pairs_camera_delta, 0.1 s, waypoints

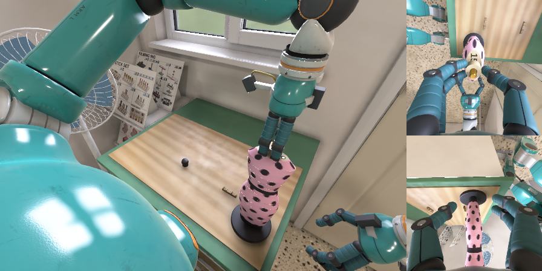R 265 232 413, -46 45 77, -56 52 -64, 64, tips 0 -41 145, 12 40 147, -12 40 147. L 143 21 364, 1 78 63, 58 -52 63, 24, tips 0 22 145, 12 -20 147, -12 -20 147. Base. Camera 564, -1 -78 -63

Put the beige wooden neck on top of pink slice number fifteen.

R: position x=+0 y=+0 z=+0 rotation rx=-0.3 ry=+0.1 rz=-0.1 grip=-1 middle middle_x=+0 middle_y=+0 middle_z=+0 | L: position x=+0 y=+0 z=+0 rotation rx=-0.5 ry=+0.4 rz=+0.3 grip=+11 thumb thumb_x=+0 thumb_y=+5 thumb_z=+0 index index_x=+0 index_y=-6 index_z=+0 middle middle_x=+0 middle_y=-6 middle_z=+0 | base forward=+0 left=+0 turn_left=+0.0
